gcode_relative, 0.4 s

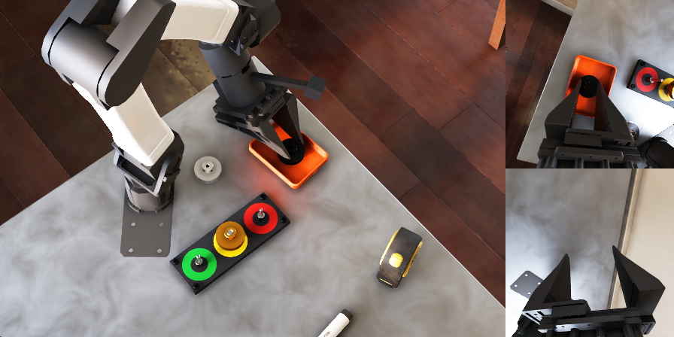R 239 -257 969, 41 11 -91, 81 -51 30, 75. L 265 367 878, 39 -33 -86, -61 -79 2, 29. Camera 219 -225 1932, -1 46 -89, 100 2 0

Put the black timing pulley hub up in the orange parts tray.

T2 G91 G1 X1.6 Y4.5 Z23.5 A0.6 B-0.5 C0.3 S42.7
